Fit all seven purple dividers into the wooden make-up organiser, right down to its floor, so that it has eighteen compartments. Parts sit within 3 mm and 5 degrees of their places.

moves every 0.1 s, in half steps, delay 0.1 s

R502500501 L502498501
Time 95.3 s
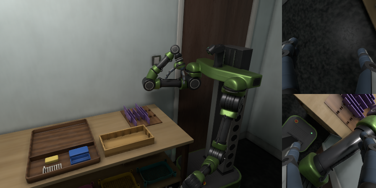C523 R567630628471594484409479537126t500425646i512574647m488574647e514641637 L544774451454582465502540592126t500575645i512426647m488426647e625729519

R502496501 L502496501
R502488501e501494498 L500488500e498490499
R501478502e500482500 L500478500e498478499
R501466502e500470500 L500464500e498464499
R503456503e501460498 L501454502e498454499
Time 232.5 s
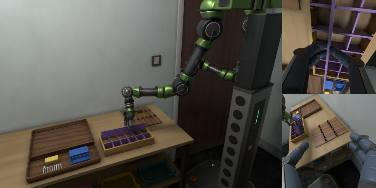C523 R577630637413548486495519598090t500446645i512553647m488553647e690621608 L477680532487599506539511408000t500507645i512492646m488491646e563614545

L508510502t500481490i500518491m500519490
L506510502501500498500
L502510499501500496500
L501510496501498496500
L501510496
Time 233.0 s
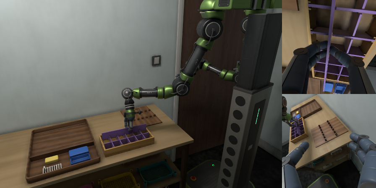C523 R577630637413548486495519598090t500446645i512553647m488553647e690621608 L477683532489599507539511408000t500507645i512492646m488492646e562614545

L501510498502500499500
L500508500502502499500
L500510500
L500512500
L502512501
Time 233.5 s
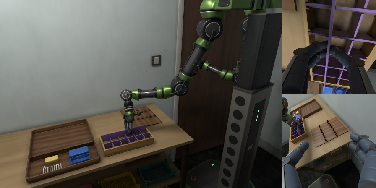C523 R577630637413548486495519598090t500446645i512553647m488553647e690621608 L477685532490599508539511409000t500507645i512492646m488492646e561613545

L502512501
L502510501
L502512499
L502512499
L502512499
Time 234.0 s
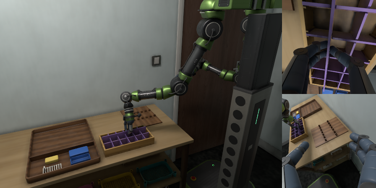C523 R577630637413548486495519598090t500446645i512553647m488553647e690621608 L477689532490599508539511409000t500507645i512492646m488492646e560613545

L502510499
L502512501
L502510501
L502508501
hold
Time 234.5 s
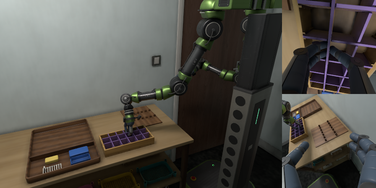C523 R577630637413548486495519598090t500446645i512553647m488553647e690621608 L477692532490599508539511409000t500507645i512492646m488492646e559612545

L502502499
hold
hold
Lt500485493i500515494m500516493
Lt500494498i500506498m500506498
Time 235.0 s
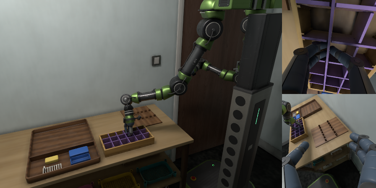C523 R578630637413548486495519598090t500446645i512553647m488553647e690621608 L477692532490599508539511409000t500508645i512492647m488491647e559612545

Lt500501500i500499500m500499500
Lt500502500i500498500m500498500
Lt500503500i500497500m500497500
Lt500504500i500496500m500496500
Lt500511500i500490500m500490500
Lm500492500
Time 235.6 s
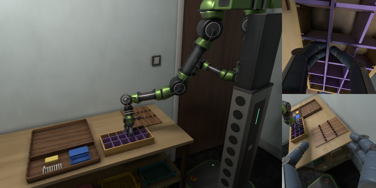C523 R577630637413548486495519598090t500446645i512553647m488553647e690621608 L477693532490599508539511409007t500512645i512488647m488487647e559612545

Li500494500
hold
L502496501
L502484501
L502468501
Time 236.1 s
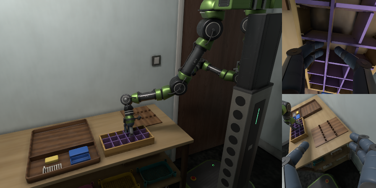C523 R577630637413548486495519598090t500446645i512553647m488553647e690621608 L477692532490599508539511409023t500521645i512480647m488480647e559612545

L504444499499500510500
L506426500498500522500
L516420500495500540500
L527424501495500555500
L539434503494500565500
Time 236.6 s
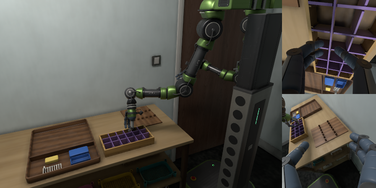C523 R577630637413548486495519598090t500446645i512553647m488553647e690621608 L477680532475597506537515408023t500521645i512480647m488480647e569616545

L545442502493500569500
L551450504493500569500
L553456505493500569500
L553462505494500567500
L550466506495500561500
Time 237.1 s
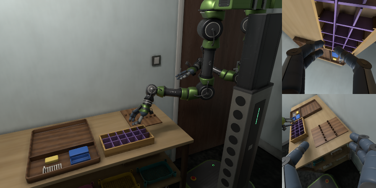C523 R578630637413548486495519598090t500446645i512553647m488553647e690621608 L486668533432573502526526407023t500521645i512480647m488480647e602621545

L540472505497500549500
L530480504496500536500
L516488500498500522500
hold
hold
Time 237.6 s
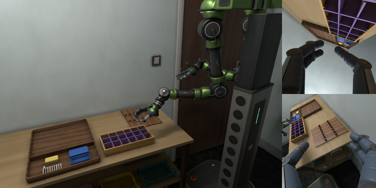C523 R578630637413548486495519598090t500446645i512553647m488553647e690621608 L492662534413550500518530406023t500521645i512480647m488480647e623618543

hold
hold
hold
hold
hold
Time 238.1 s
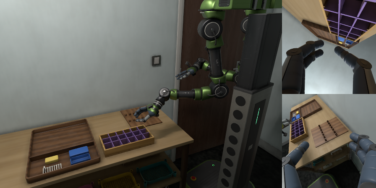C523 R578630637413548486495519598090t500446645i512553647m488553647e690621608 L492663534413550500518531406023t500521645i512480647m488480647e623618543

hold
hold
hold
hold
hold
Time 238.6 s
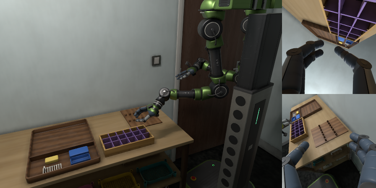C523 R578630637413548486495519598090t500446645i512553647m488553647e690621608 L492663534413550500518531406023t500521645i512480647m488480647e623618543

done
